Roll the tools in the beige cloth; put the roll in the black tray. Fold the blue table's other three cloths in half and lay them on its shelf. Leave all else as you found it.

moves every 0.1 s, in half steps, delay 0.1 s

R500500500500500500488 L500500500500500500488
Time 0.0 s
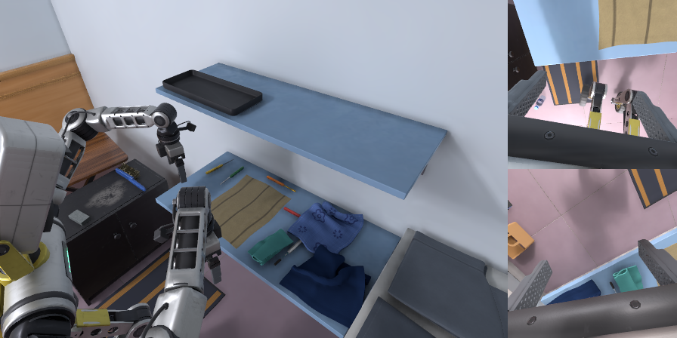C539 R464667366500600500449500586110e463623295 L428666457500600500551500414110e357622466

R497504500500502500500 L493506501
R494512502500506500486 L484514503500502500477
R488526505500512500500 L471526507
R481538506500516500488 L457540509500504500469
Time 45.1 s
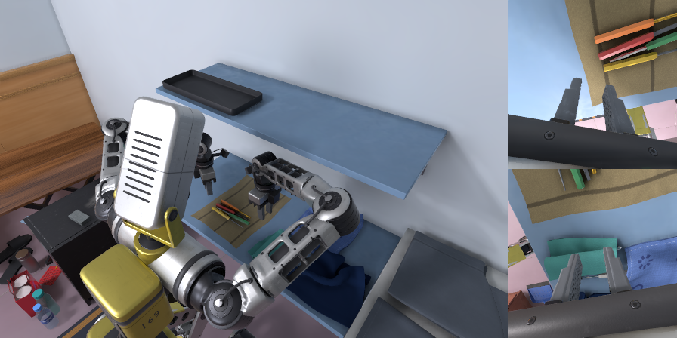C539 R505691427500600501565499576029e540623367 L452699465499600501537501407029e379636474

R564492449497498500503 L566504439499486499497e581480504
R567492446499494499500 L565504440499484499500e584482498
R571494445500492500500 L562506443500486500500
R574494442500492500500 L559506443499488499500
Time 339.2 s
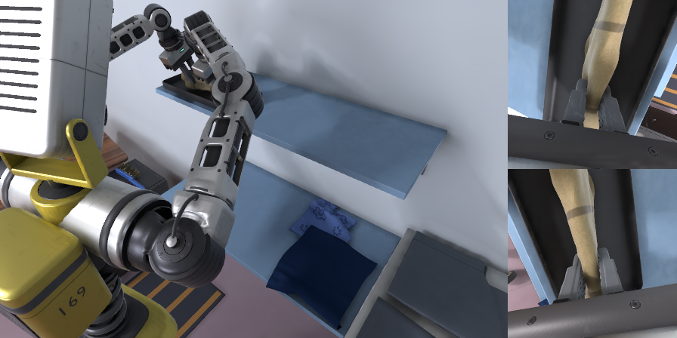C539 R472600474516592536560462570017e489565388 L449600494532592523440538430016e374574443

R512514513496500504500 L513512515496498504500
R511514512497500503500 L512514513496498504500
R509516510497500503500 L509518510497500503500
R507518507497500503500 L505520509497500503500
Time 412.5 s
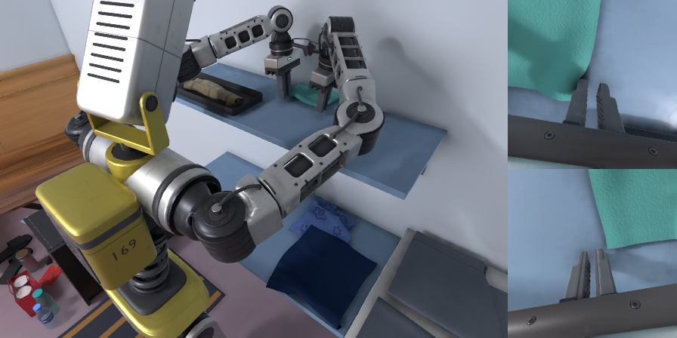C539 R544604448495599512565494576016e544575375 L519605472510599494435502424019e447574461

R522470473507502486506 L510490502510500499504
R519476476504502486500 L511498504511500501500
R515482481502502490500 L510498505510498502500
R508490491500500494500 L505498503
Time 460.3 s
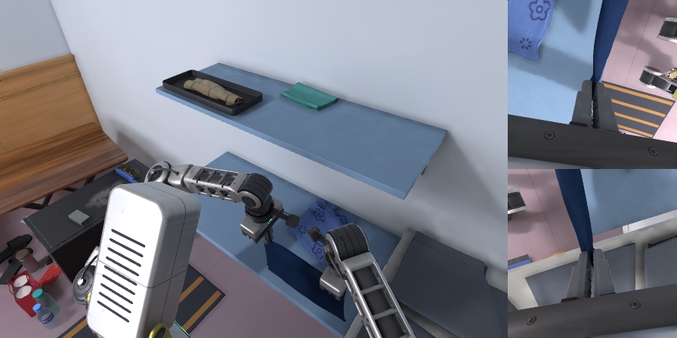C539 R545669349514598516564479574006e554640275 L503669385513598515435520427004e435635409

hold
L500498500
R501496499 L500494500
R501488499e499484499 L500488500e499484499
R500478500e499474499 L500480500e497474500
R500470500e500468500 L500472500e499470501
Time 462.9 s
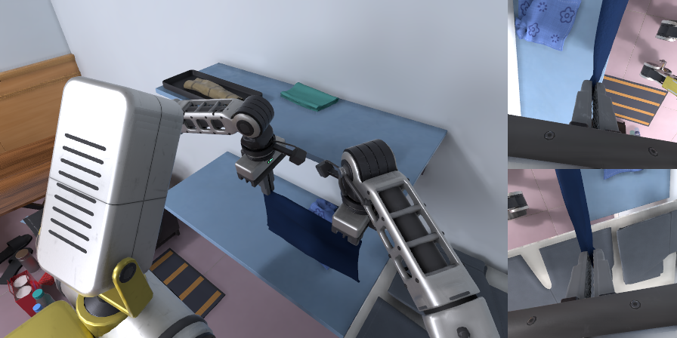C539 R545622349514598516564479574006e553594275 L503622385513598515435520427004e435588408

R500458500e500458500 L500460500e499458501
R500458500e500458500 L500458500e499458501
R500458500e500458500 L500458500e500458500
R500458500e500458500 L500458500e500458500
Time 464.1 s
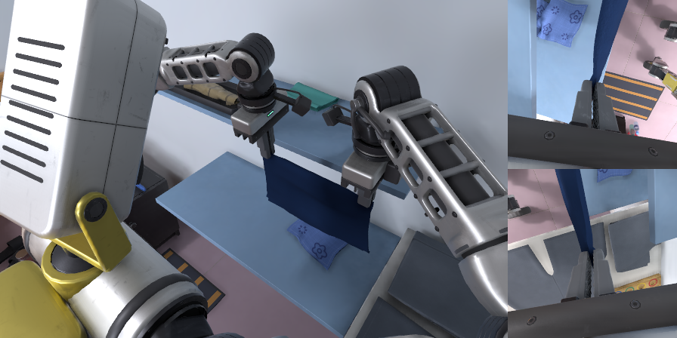C539 R545596349514598516564479574006e553567274 L503596385513598515435520427004e435561409

hold
hold
hold
hold
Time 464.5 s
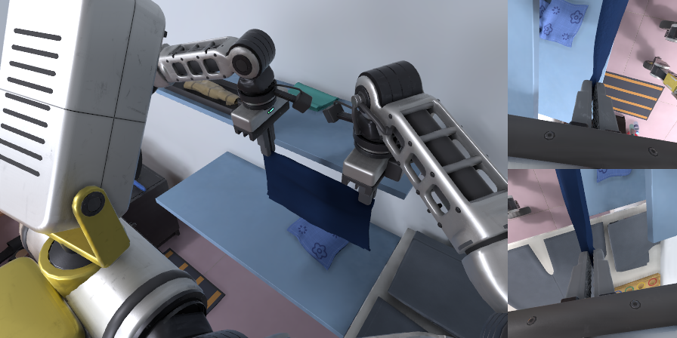C539 R545595349514598516564479574006e553566274 L503595385513598515435520427004e435561409

hold
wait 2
B504500500
B514500500
L501500501 B529500500
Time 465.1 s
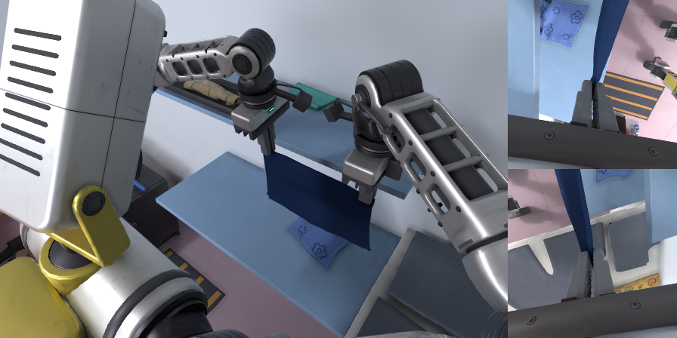C539 R545595349514598516564479574006e554566275 L504595386513598515435520427004e435560409

B543500500
B552500500
B556500500
B554500500
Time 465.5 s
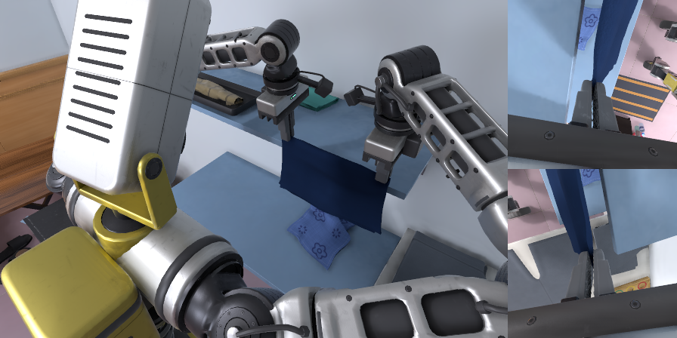C539 R559595365514598516564479574006e565566288 L517595401513598515435520427004e446560422

B548500500
L499498499501500499500 B538500500
L497498497 B524500500
B509500500
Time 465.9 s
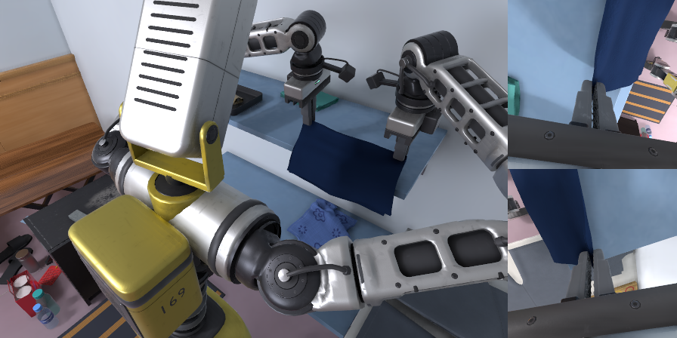C539 R572595380513598515564480574006e579566304 L530595416513598515435520427004e460560439

hold
hold
hold
hold
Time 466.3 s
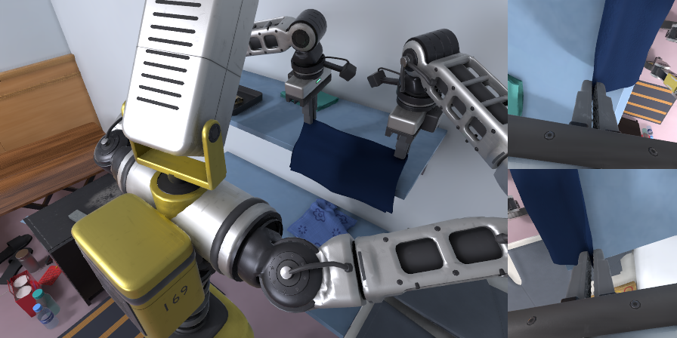C539 R572595380514598516564479574006e580566306 L530595416514598516435521427004e461560441

hold
hold
hold
hold
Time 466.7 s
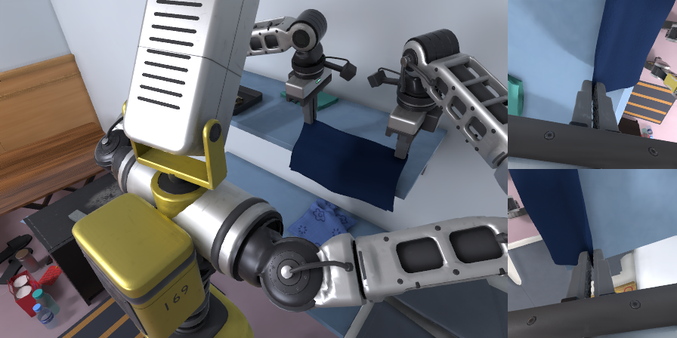C539 R572595380514598516564479574006e580566306 L530595416514598516435521427004e461560441

hold
hold
hold
hold
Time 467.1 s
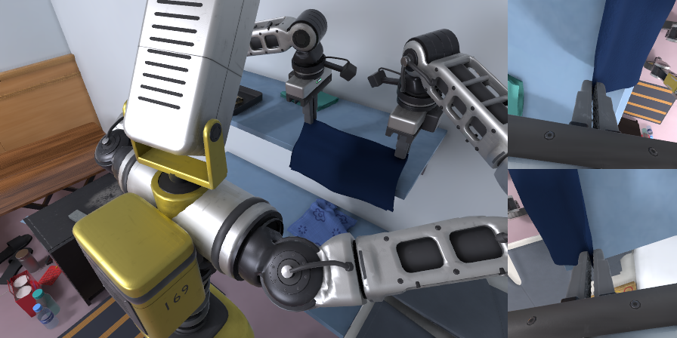C539 R572595380514598516564479574006e580566306 L530595417514598516435521427004e461560441

hold
hold
hold
R505502506 L505502506
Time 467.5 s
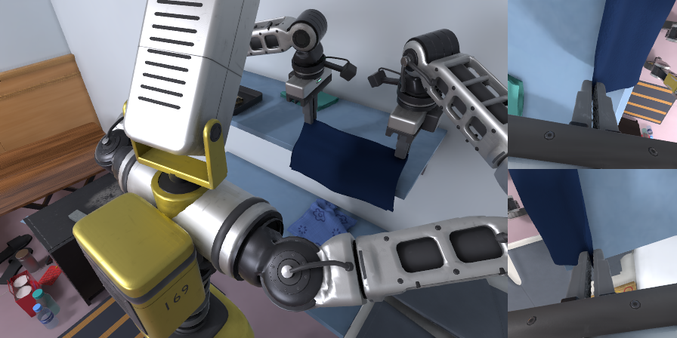C539 R572595381514598516564479574006e580566306 L530595417514598516435521427004e461560441

R512504516501500499500 L512504516501500499500
R521506527503500497500 L521506527503500497500
R529506536504500496500 L529506536504500496500
R536508543504500496500 L536508543506500495500
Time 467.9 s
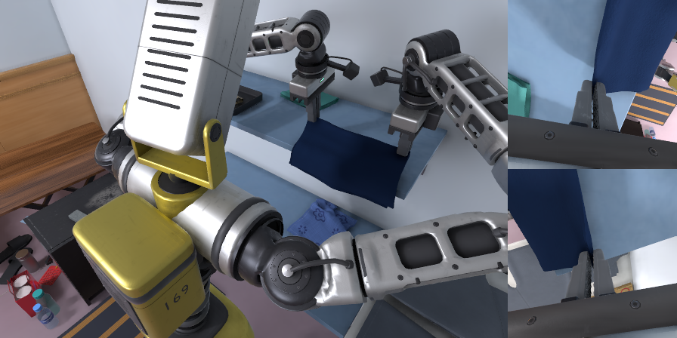C539 R575596385515597517564477573006e580566308 L534596421515597517436522427004e462561441

R539510551504500496500 L541510549506500495500
R541510552506500495500 L541512552506500495500
R542510551506500495500 L541510552507500493500
R540510545506500495500 L538510546507500493500e513504494
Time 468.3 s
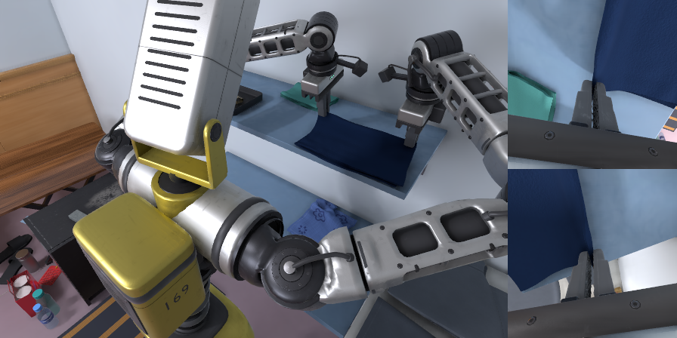C539 R584598396518596521563473573006e581567315 L542598432518596520436527428004e465564440

R537510542507500493500 L537510542507500493500
R534508539507500493500 L534506539507500493500
R533508537507500493500 L533508537507500493500
R533508537509500492500e497500518 L533508537509500492500
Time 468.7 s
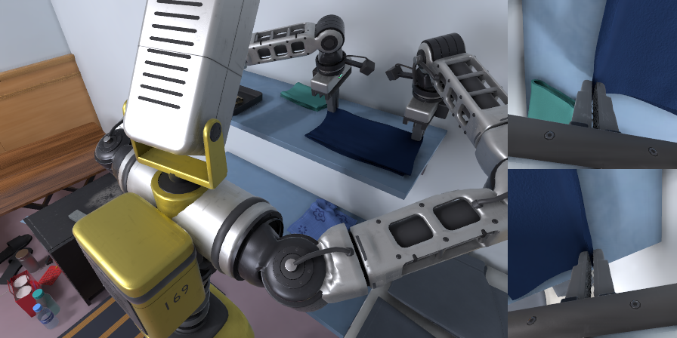C539 R592600405522594525562467571005e581568321 L550600441522594525438534429004e469566439

R532508536509500492500 L533508537509500492500
R530506534509500492500 L530508534509500492500
R529508533507500493500 L529508533509500492500
R528508531507502493500 L528508531507500493500
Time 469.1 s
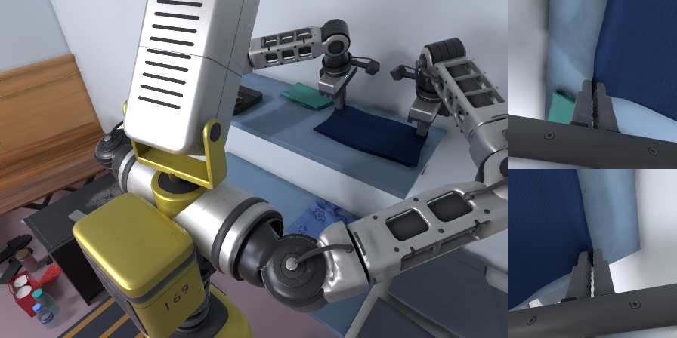C539 R599602413527591531560459569005e580569326 L557602449527591531440541432004e472568437

R526508530506500495500 L526506530506500495500
R526506530504500496500 L526506530504500496500
R525506528504500496500 L525506528504500496500
R524508527504500496500 L524508527504500496500
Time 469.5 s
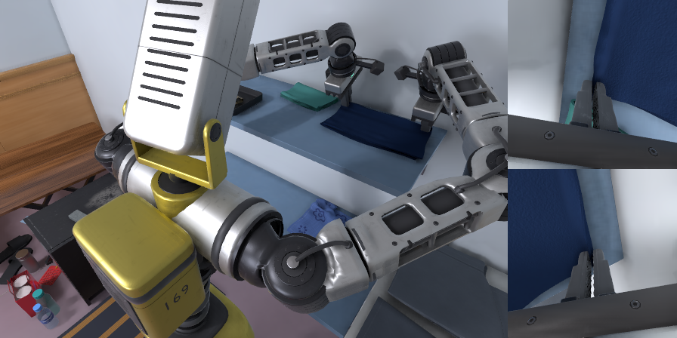C539 R605604420530589534559454567005e580571331 L563603456530589534441546433004e476571435

R521506524 L521506524504500496500
R516504518503500497500 L516504518
R511502512 L509502513
L505502506501500499500
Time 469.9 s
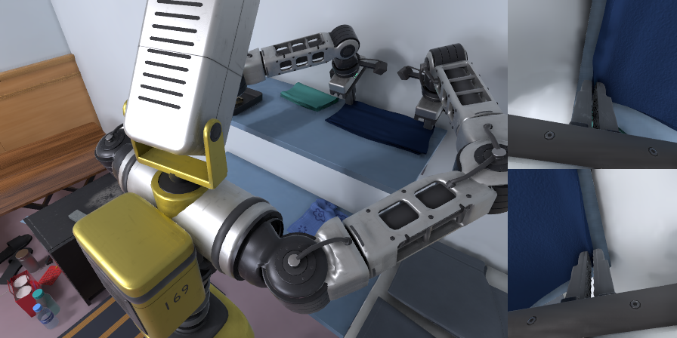C539 R609605425532588537558452566005e579572335 L567605461532588536442548434004e480573432

R501500501
hold
hold
R499502499499500499503 L500500500499498499510
R499500499499500499512 L500498500499498499513
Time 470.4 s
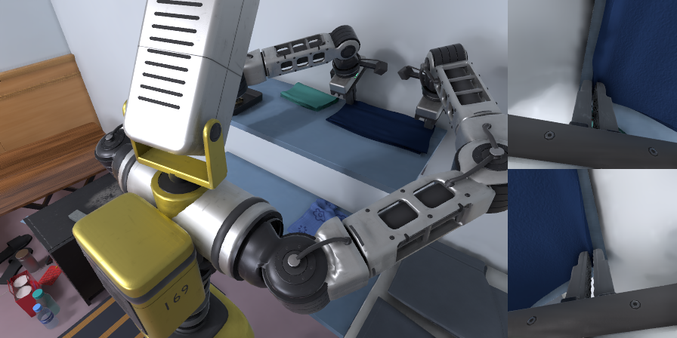C539 R610605425532587537558451566005e579572336 L568605461532587537442549435004e481573431

R499496499 L500496500
R499494499 L499492499
R497486497499500501500 L497484497
R496476496499500501503 L496478496499500501503
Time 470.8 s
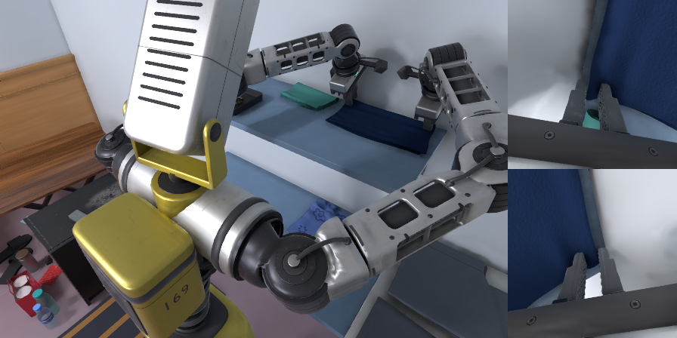C539 R609604425532587536557451566017e579572336 L568604461532587536443549434017e480573431

R492470494497500503500 L493472493496500504500
R488470489496500504500 L491468487496500504500
R481468479494500505500 L483468478494500505500
R474468467491500508504 L472468469491500508504e487472498
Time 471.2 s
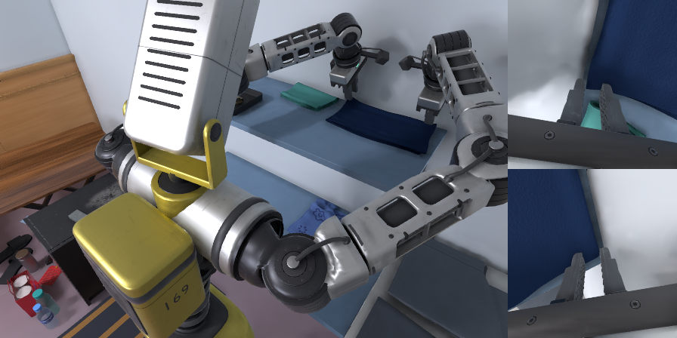C539 R608598423531589534558454567020e577569336 L566598459530589534442546433020e481570429

R466470458490500509500 L463472461490500509500
R459476454490500509500 L458476452490500509500
R453484450488500511500 L454484448488500511500
R452490446487500512504 L452490446487500512504
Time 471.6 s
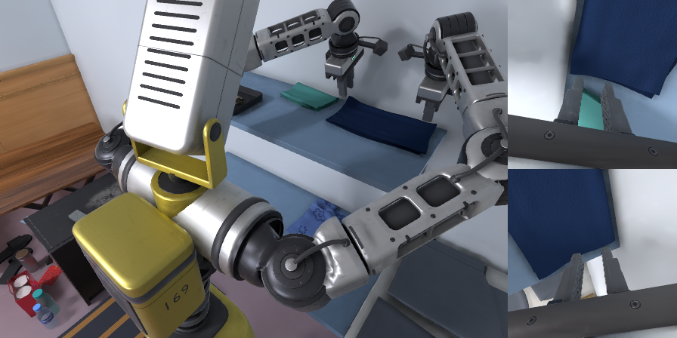C539 R600592414525593528561463570024e577565332 L559592450525593528439537430024e477564431

R458494452488500511500 L458494452488500511500
R467498463491502508500 L467496463491500508500
R483500481e498492486 L483498481
R495500494 L495500494e496494498
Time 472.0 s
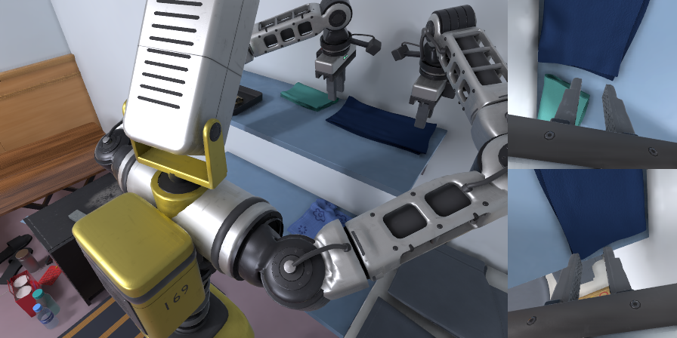C539 R591590404518596520564473572028e578564326 L549590440518596520437527427028e472563434

hold
hold
R485502498499498501500 L489504494499500501500
R464504492497498503497 L474506486497500503497
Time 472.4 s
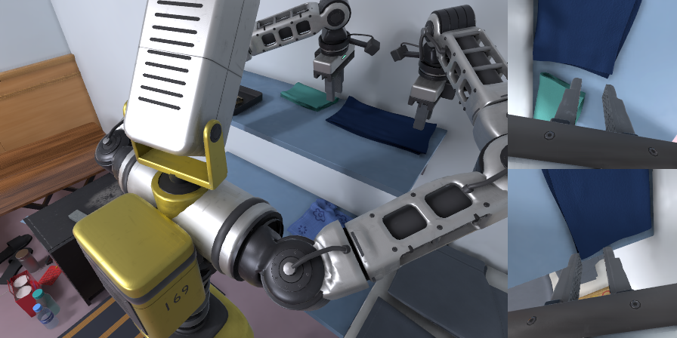C539 R591590403518597519564474572028e578563325 L549590439518597519437526427028e472562434

R438504488496500504500 L455506476496500504500
R416506483494500505500 L438506464494500505500
R402508480495500507500 L426508459493500507500e451496532
R396508479494500508500 L423510458493502507500e440482526
